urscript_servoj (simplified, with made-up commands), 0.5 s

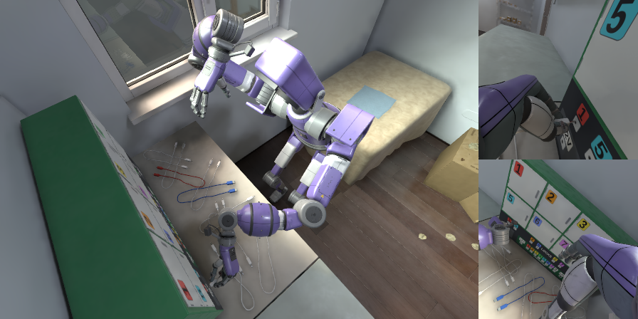R joints 169 42 -69 100 -78 115 -118, 391 -154 489, 0 0 -100, 100 0 0, 96, tips 15 -12 123, 21 106 124, 4 106 125, -13 107 122. L joints 101 16 -65 69 5 -91 143, 757 153 122, 77 -7 -64, -9 -100 0, 0, tips 17 -37 124, 16 -58 125, 6 -45 63, -10 -43 56. Torso joints 342. Base. Camera 704 313 1006, -35 -42 -84, -69 72 -7
right: servoj([2.9451, 0.7366, -1.2077, 1.7414, -1.3541, 2.0106, -2.0656])
right: rq_move(0)
right: set_thumb([0.015, -0.012, 0.123])
right: set_index([0.021, 0.106, 0.124])
right: set_middle([0.004, 0.106, 0.125])
right: set_ring([-0.013, 0.107, 0.122])
left: servoj([1.7568, 0.2804, -1.1289, 1.2072, 0.0810, -1.5805, 2.5018])
left: rq_move(255)
left: set_thumb([0.017, -0.037, 0.124])
left: set_index([0.016, -0.058, 0.125])
left: set_middle([0.006, -0.045, 0.063])
left: set_ring([-0.010, -0.043, 0.056])
set_torso([0.342])
set_base([0.000, 0.000, 0.0000])

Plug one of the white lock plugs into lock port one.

left: servoj([1.7466, 0.2956, -1.1262, 1.2432, 0.0790, -1.5979, 2.5041])
left: set_thumb([0.018, -0.068, 0.109])
left: set_index([0.023, -0.027, 0.108])
left: set_ring([-0.010, -0.042, 0.056])
set_base([0.000, 0.000, 0.0003])
